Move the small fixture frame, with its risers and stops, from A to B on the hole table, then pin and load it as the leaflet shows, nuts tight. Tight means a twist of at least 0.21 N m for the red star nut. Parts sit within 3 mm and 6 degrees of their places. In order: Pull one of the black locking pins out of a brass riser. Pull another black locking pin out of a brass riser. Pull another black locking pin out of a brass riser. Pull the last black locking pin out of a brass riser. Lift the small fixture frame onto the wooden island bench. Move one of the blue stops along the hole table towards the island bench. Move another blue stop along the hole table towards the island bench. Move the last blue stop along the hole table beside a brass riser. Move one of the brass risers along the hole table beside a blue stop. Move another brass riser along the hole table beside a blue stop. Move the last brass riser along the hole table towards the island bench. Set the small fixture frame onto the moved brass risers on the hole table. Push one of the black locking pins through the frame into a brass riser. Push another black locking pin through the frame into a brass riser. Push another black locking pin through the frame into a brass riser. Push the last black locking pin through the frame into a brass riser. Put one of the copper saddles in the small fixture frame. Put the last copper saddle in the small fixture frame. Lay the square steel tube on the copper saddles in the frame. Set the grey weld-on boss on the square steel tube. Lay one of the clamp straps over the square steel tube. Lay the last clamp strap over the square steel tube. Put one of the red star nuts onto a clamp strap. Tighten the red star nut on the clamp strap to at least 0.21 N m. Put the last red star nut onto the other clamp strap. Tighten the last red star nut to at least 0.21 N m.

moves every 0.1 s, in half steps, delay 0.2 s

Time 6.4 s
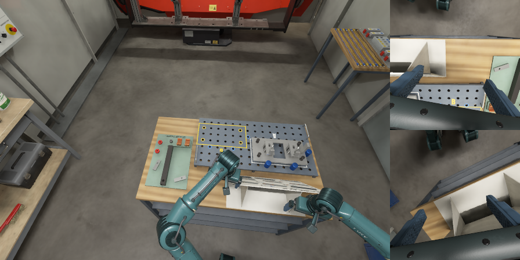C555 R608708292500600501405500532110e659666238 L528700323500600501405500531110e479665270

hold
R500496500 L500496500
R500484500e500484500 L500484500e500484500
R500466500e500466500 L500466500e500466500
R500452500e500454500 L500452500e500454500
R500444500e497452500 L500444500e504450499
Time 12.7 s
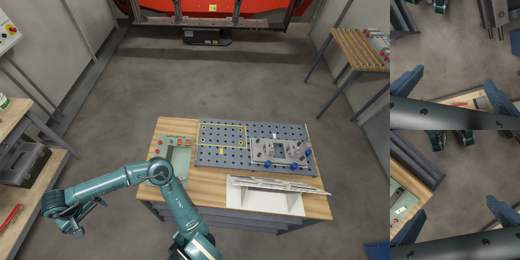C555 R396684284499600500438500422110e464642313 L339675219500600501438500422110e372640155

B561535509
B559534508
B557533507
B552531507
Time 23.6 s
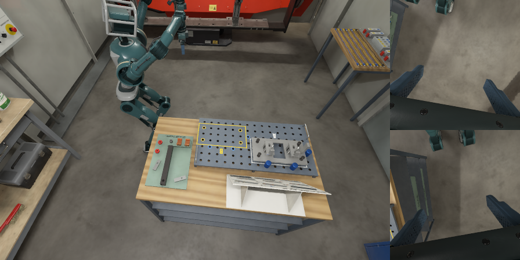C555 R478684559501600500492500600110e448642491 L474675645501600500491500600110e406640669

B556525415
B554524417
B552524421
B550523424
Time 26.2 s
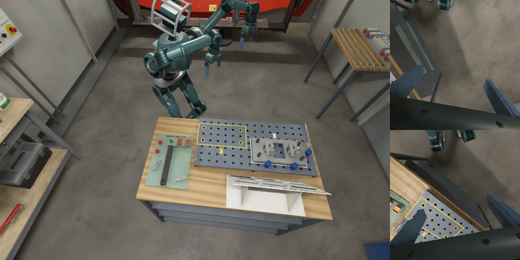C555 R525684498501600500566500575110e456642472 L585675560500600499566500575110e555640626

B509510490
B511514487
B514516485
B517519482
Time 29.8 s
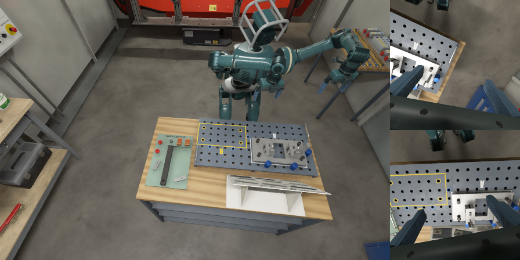C555 R594684433500600499600500508110e526642463 L680675436500600499600500508110e704640505

B513514485
B511512488
B509510491
B506507494
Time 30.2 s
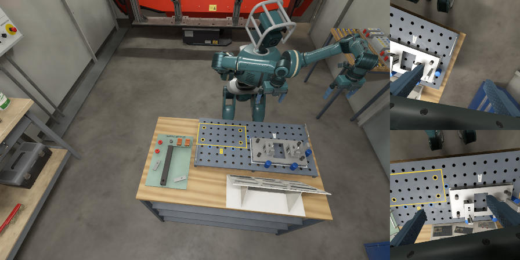C555 R597684428500600499600500503110e531642461 L683675426500600499600500503110e710640493

hold
hold
hold
hold
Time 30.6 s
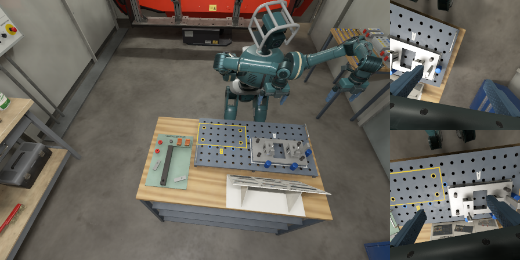C555 R598684425500600499600500501110e532642460 L684675422500600499600500501110e713640489

hold
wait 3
L502502499500502500500
L502504499500504500500
L503506497499508498500
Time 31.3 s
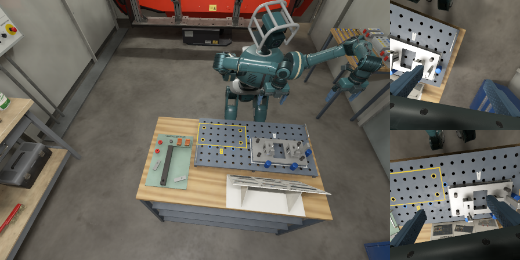C555 R598684425500600499600500501110e532642460 L684675422500600499600500501110e713640489

L504508499497510500500e501496507
L506510498497514500500e501494510
L509512498496516498500e501496510
L512514495496520498500e504498510
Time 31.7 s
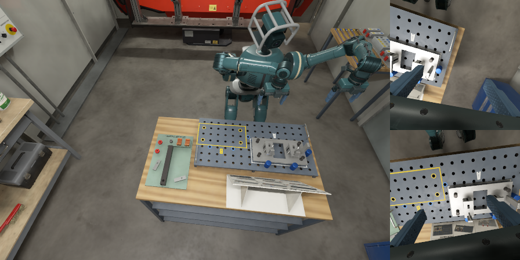C555 R598684425500600499600500501110e532642460 L684677422500600498600500496110e713640489

L512516495496524498500e505498512
L513520494495528497500e506498513
L515522495495530497500e506498516
L517526496495534497500e506498519
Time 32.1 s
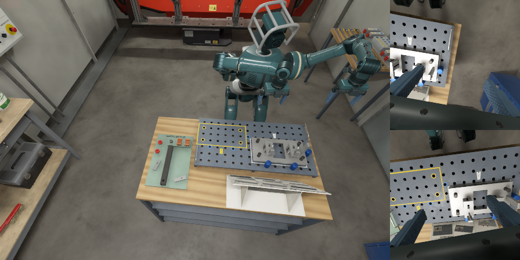C555 R598684425500600499600500501110e532642460 L686679421501600496598499482110e714640491

L519528497493536495500e506498519
L520530496493540495500e507498520
L521530497493542495500e508498522
L523534499493546495500e508500525
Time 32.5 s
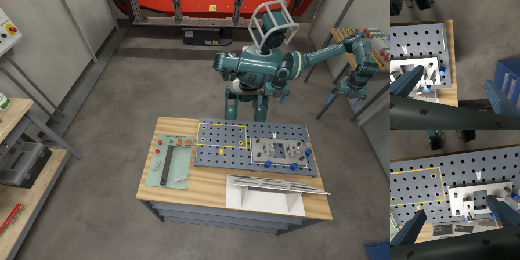C555 R597684425500600499600500501110e532642460 L690685420502600491591494459110e715639495

L524538500492548494500e508502525
L527542500489550494500e512504526
L528544499488552492500e516508528
L530550495482558492500e526518530
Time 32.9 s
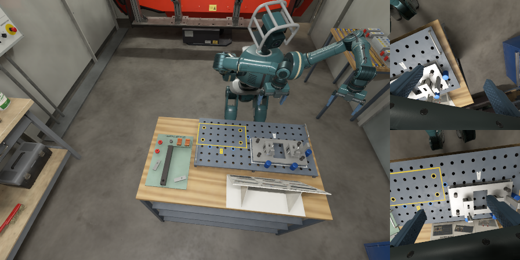C555 R597684425500600499600500501110e532642460 L694692420502599485573488432110e717639499

L529560485472564492500e543540534
L522562473464562495500e556564534
L507554465456556495500e560582530
L489534457448552495500e559592528
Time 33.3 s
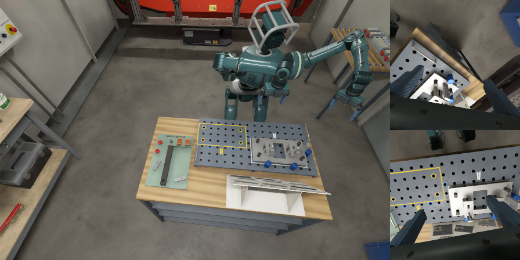C555 R597684425500600499600500501110e532642460 L701703418499596471538474411110e723644506

L471496448434550491500e550594530
L459442440419548486500e542594530
L454376444406542483500e531584529
L458320454398534483500e522572526
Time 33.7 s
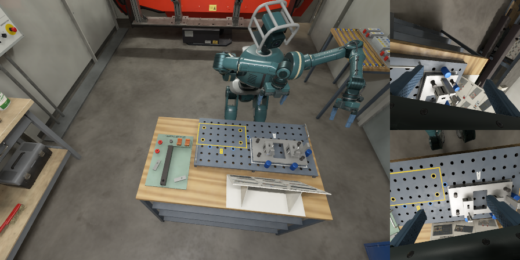C555 R598684425500600499600500501110e532642460 L699710409486579440502440420110e734662512

L468290475394526481500e514562517
L485294495397520479500e510552512
L502322509403516473500e508554503
L510368512410512464500e508560491
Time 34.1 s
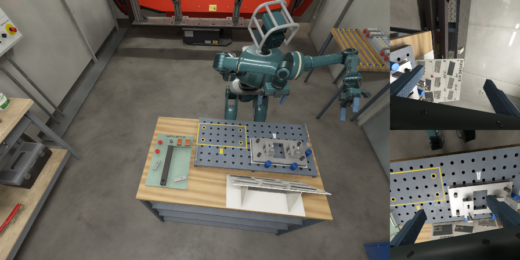C555 R597684425500600499600500501110e532642460 L691677400473526407477405480110e739677517

L505412512418510457500
L488446510424510449500
L466472513429510445500
L443492517433514441500
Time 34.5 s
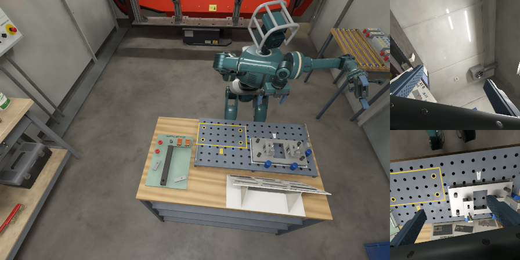C555 R598684425500600499600500501110e532642460 L690647403461473412455422544110e741688516

L424512519436516439500e492536448
L409530523436520436500e490524445
L399548524440522433500e487516442
L395566525443526431500e484510439
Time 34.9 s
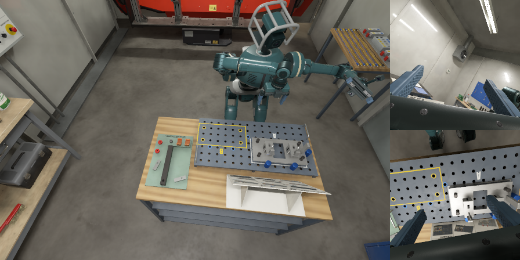C555 R598684425500600499600500501110e532642460 L679645406438455436439476575110e740698506

L395582525446528428500e484502442
L403596526448530428500e481494442
L416604525454532429500e480488443
L430612521456532427500e478478445
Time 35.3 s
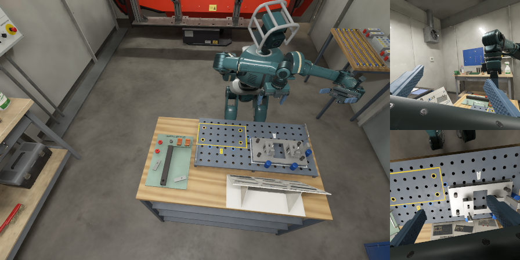C555 R598684425500600499600500501110e532642460 L658658412410472466457538582110e737700494

L449616515460532426500e479474452
L469616511463534426500e478470453
L490610506467532428500e479466457
Re501502502 L508604501471530430500e477462462
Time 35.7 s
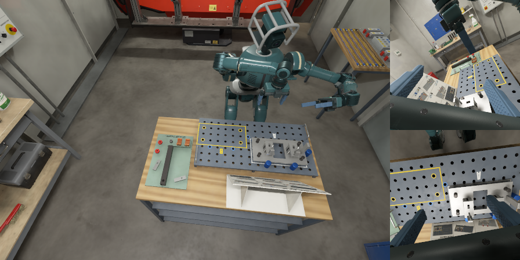C555 R598684425500600499600500501110e532642460 L643681416402516491506574567110e732697483

L524590495475528432500e478460469
L539576490479526433500e478458471
L549564486482524436500e478460474
L555548484484520439500e480460480
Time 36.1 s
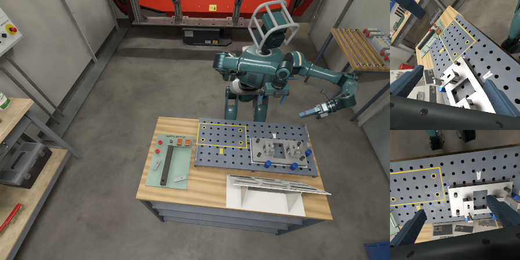C555 R597684425500600499600500501110e532642460 L643702416421561503556570544110e727689475

L561538484487516442500e479468479
L561524484489514448500e481466484
L559516486492512454500e483470486
L556506486493510458500e486468493
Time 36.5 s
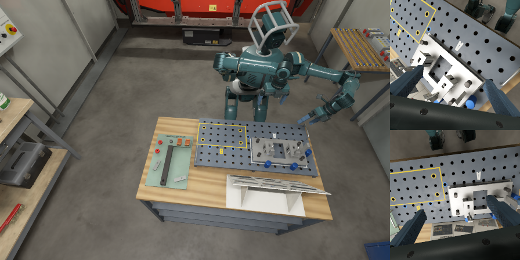C555 R598684425500600499600500501110e532642460 L655713413456590504587542526110e723681470

L548500488495506464500
L542496490497504469500
L536496493497504476500
L529494494498502483500
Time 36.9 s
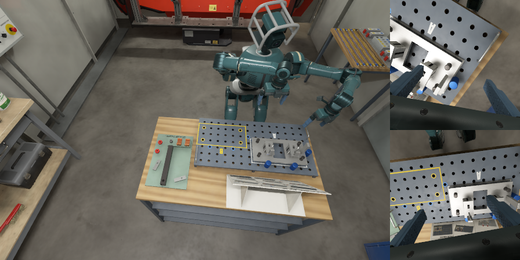C555 R598684425500600499600500501110e532642460 L666715410485599501597515518110e720675468

L519496497499502487500
L509498498
hold
hold
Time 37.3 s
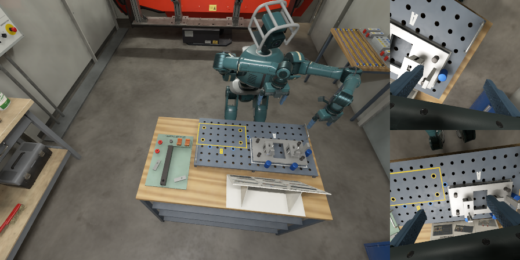C555 R598684425500600499600500501110e532642460 L673714409499600500599501516110e719673467

R499520493500498500492 L488514495500504500486
R497544484500496500478 L477528488500510500471e488502486
R496568474500494500500 L471538485500514500500
R494580468500494500473 L473540484499514498468
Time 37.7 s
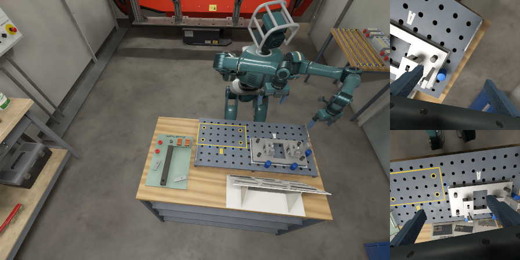C555 R598685425500600499600500502110e532642460 L672715409500600500599500515108e718673467

R495588467500494500500 L471540485499514498500
R494588466500492500476 L470538484500514500471
R495588467499492498500e497538479 L470540484500514500500
R494590468499492498480e500538479 L473544484500514500474
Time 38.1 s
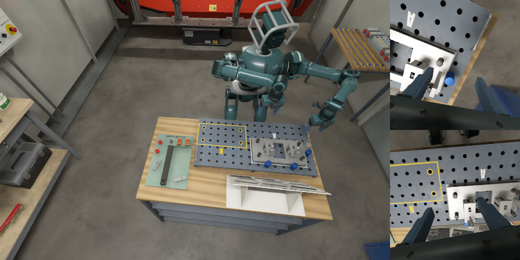C555 R596701419500600499600500506074e531650454 L666723405501600500600499505072e715675463

R494592468500494500500e502542477 L471550485500514500500
R495592467500494500484e505546475 L471554485500512500487
R497594469500492500500e506548476 L480556489498508501500
R496590474499494498495e506546479 L488550492498506501500
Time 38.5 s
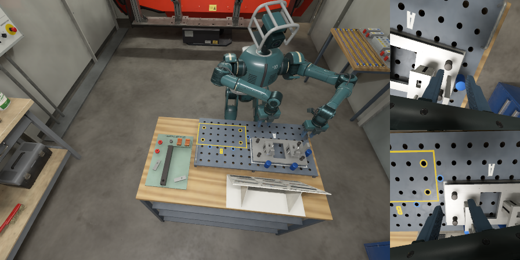C555 R595720412500600499599500511046e531658449 L660732402501600500600499495037e710679458

R497574484499496498500e504534486 L496528498
R498552491e505524490 L497508500
R499526496e503514495
L500500500
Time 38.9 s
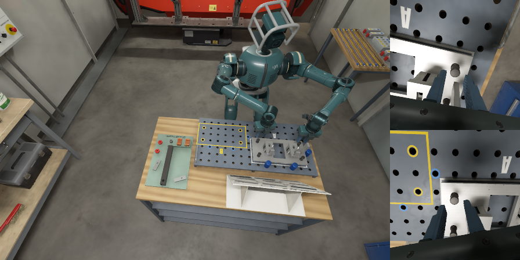C555 R594738407500600499599500516032e532667445 L657742400500600500599500490032e708683456

hold
hold
R500516500 L501516502
R500532500 L501532502
